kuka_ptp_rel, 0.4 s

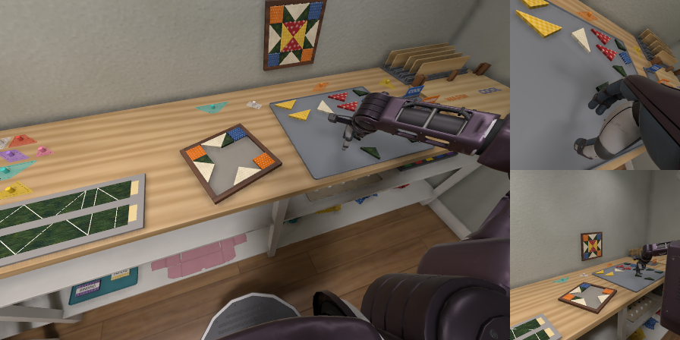R joints 104 79 -117 105 52 -66 80, 477 -433 80, 0 1 -100, 75 -67 0, 42, tips 13 12 104, 20 67 106, 6 67 105, -9 33 56, -18 33 50. Torso joints 622. Base. Head -17 52. Camera 122 -26 517, 59 -18 -78, -29 -96 0

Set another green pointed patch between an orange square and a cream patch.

PTP_REL {A1 -3.59, A2 -0.34, A3 0.10, A4 -15.01, A5 1.83, A6 2.53, A7 2.57}
GRIP(42.3)
SET_torso({t1 2.4})
